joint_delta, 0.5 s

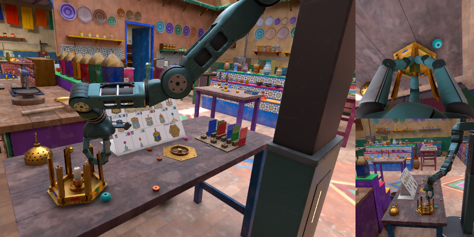R joints -57 34 52 -37 -100 -71, 382 347 107, 0 0 -100, -58 81 0, 4, tips 0 -8 151, 8 4 151, -11 7 152. Torso joints 799. Base. Camera -268 600 466, 70 -65 -29, -66 -75 6

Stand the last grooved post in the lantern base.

R502497485501514509532t499526482i465482469m539478464 B500500500
